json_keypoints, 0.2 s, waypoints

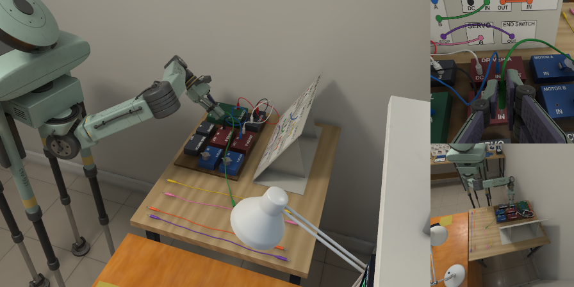R 513 494 147, 77 7 -63, 11 -99 3, 9. Base. Camera 1243 -664 1059, -43 66 -61, 84 54 0
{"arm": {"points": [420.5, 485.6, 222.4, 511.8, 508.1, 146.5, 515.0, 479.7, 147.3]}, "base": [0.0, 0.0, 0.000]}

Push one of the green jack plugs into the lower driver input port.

{"arm": {"points": [438.5, 487.4, 189.9, 531.2, 507.1, 115.7, 533.6, 487.2, 116.1]}}
